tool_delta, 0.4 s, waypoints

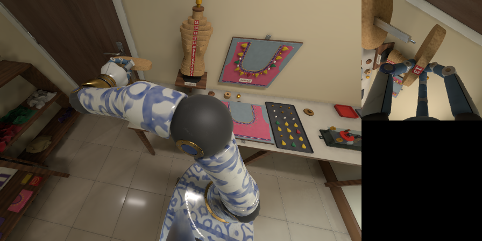R -220 300 467, 14 20 97, 7 -98 19, 12, tips 0 -22 147, 6 7 143, -6 7 143. Base. Camera 742, 0 84 53, 100 0 0

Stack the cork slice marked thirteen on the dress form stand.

R532484515477498494496t500531482i495479490m503479491 B500500500
